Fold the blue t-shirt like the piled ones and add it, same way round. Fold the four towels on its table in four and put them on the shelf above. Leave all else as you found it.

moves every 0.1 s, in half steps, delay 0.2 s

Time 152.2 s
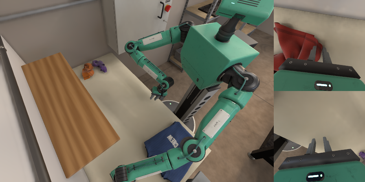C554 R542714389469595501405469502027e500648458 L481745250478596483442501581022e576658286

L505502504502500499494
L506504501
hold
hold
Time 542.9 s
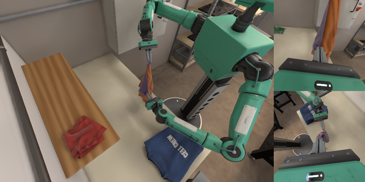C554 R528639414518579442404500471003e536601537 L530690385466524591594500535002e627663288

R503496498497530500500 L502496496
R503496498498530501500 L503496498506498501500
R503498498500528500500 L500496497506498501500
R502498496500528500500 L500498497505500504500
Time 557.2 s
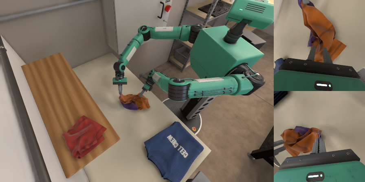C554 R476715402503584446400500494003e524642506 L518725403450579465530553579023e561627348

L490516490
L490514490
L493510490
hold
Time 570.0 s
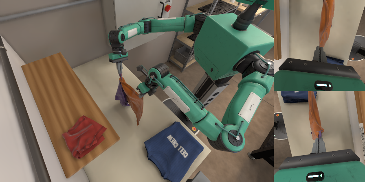C554 R480650397507591459422480441003e523625497 L514651353471596504578521559002e596622289

hold
hold
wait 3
R500496500500502500500 L498498501 B499499501
R496496501 L493498500500502500500 B497497503
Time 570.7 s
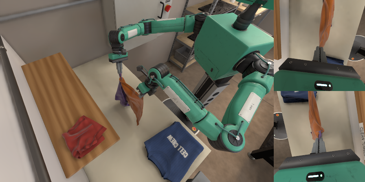C554 R480650397507591459422480441003e523625497 L514651353471596504578521559002e596622289

R494498502500502500500 L490496500 B495495506
R491498504498504501500 L486496501498504501500 B493493508
R489496505498504501500 L483496500498504501500 B491492509
R486498505500504500500 L480498500500504500500 B490491510
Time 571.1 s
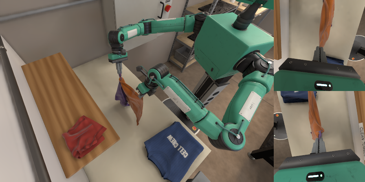C554 R480650397507591459422480441003e523625497 L513651352471596504578521559002e598621292

R485498503500504500500 L477498499500504500500 B489490511
R482498503500506500500 L475498496500504500500 B489490512
R482498503 L476498498500504500500 B489490512
R485498503500504500500 L479498498500504503500 B490490511
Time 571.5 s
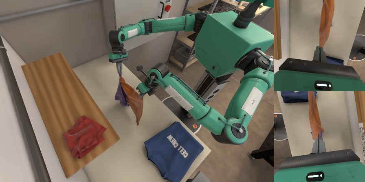C554 R480650397507591459422480441003e524625497 L514651352472596504578521559002e603621298

R487498502500504500500 L479498498500504503500 B491491510
R488498504500504500500 L483496500500504500500 B492493509
R491498501 L487498499500504500500 B493495507
R496498501501502502500 L493498497 B495496505
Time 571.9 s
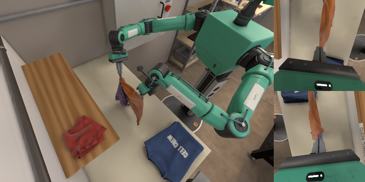C554 R480650397508591459422480441003e524624496 L514651352471596504578521559002e607621303

hold
hold
hold
hold
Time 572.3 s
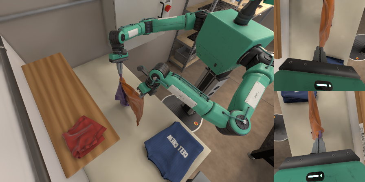C554 R480650397507591459422480441003e524624496 L514651352471596504578521559002e608621304

R503496500
hold
hold
hold
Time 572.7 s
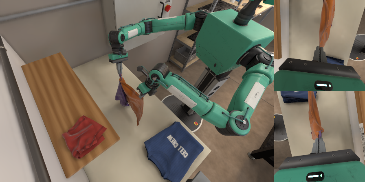C554 R480650397507591459422480441003e524624496 L514651352471596504578521559002e608621304

hold
R500502497 L502502496
R489520478498498504500 L500520473498498504500
R480542462493496507500 L501542450495496506500
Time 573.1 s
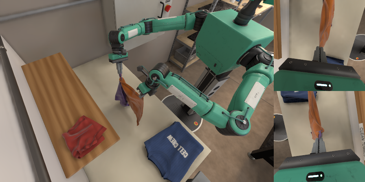C554 R480650396507591459422480441003e524624496 L514651352471596504578521559002e608621304

R491562470491496509500 L505562459496496508500
R505572494493498507500 L512574489497498510500
R522574516493500507500 L523574515497498510500
R533568528493500507500 L533568528496500508500
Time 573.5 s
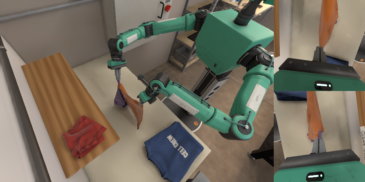C554 R477663391504589455425473440003e526631493 L515664345466594501575527560002e614627301

R543564536495500506500 L542564534496502508500
R549558536495500506500e519536560 L547558538497502510500
R550554538495500506500 L549556536497500510500
R550554538493498507500 L550558538497500510500e525532497
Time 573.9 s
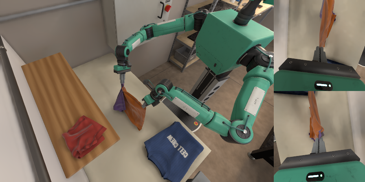C554 R485677398499588452426467441003e530640506 L522678351460592498574533559002e621636299

R549554536491498509500 L547558538497502510500
R549554536491500509500 L549556536495502511500
R550554538491500509500 L550556538494502512500
R550552538493500510500 L550556538494502512500
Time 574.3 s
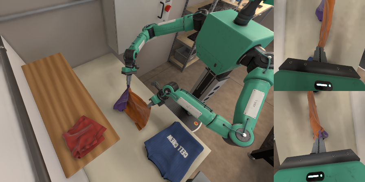C554 R495689405494585447429459443003e536647520 L532691359453588496571540557002e627643298

R550550538493500510500 L547556538495502514500
R549546536491500509500 L549556536495502514500
R549544536490500510500 L550556538495502514500
R550540535491500511500 L550554538495502514500
